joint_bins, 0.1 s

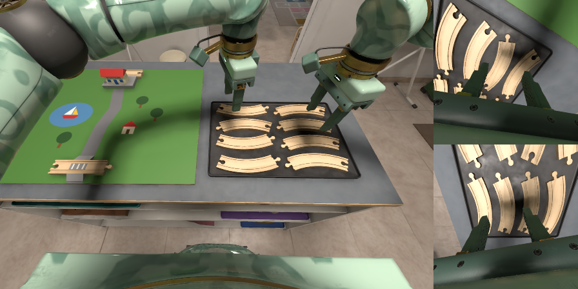R joints 114 56 -94 118 -119 113 -77, 455 -242 947, -1 0 -100, 98 21 -1, 56. L joints 107 4 -88 78 132 -115 38, 516 -36 945, -1 0 -100, 97 26 -1, 56. Torso joints 230. Base. Camera 183 1 1249, 53 1 -85, 1 -100 0

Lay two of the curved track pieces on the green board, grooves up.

128 129 132 131 126 131 128 130 134 129 124 131 130 133 127 130 121 128 128 128
